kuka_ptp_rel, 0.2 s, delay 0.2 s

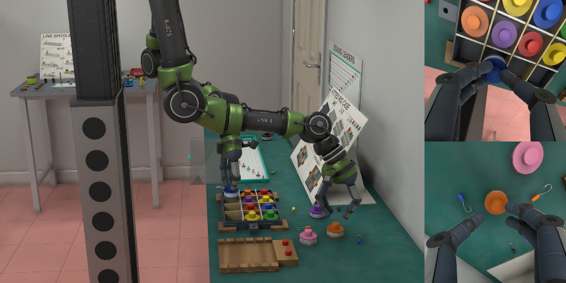R joints -3 1 80 -28 -50 -134, 520 -235 68, 0 0 -100, -86 50 0, 28, tips 0 -23 145, 12 22 147, -12 22 146. L joints -54 -17 100 19 -46 151, 252 -59 82, 0 0 -100, 26 -97 0, 9, tips 0 14 145, 12 -12 146, -12 -14 146. Torso joints 814. Base. Camera 173 -1568 721, 2 95 -32, 100 -3 -3

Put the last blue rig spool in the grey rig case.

L: PTP_REL {A1 0.04, A2 0.35, A3 -2.14, A4 0.61, A5 1.69, A6 -0.87}
L: GRIP(0.0)
